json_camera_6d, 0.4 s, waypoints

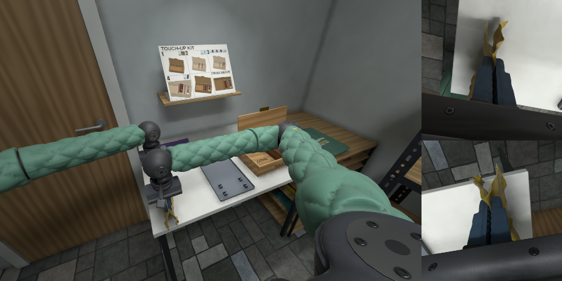R -156 243 616, 0 84 54, -91 23 -35, 2. L -240 144 770, 0 84 54, 91 -23 36, 2. Base. Head -35 32. Camera 682, 0 -84 -54
{"right": {"position": [-0.156, 0.243, 0.616], "rotation": [0.421, 0.494, -0.760, -0.907, 0.228, -0.354], "gripper": 0.002}, "left": {"position": [-0.240, 0.144, 0.770], "rotation": [-0.424, -0.489, 0.763, 0.906, -0.226, 0.359], "gripper": 0.002}, "base": [0.000, 0.000, 0.000], "head": [-0.611, 0.560]}

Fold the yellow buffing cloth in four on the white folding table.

{"right": {"position": [-0.149, 0.246, 0.622], "rotation": [0.421, 0.491, -0.762, -0.907, 0.215, -0.363], "gripper": 0.001}, "left": {"position": [-0.233, 0.146, 0.776], "rotation": [-0.424, -0.486, 0.764, 0.906, -0.213, 0.367], "gripper": 0.000}, "base": [0.000, 0.000, 0.000], "head": [-0.609, 0.560]}
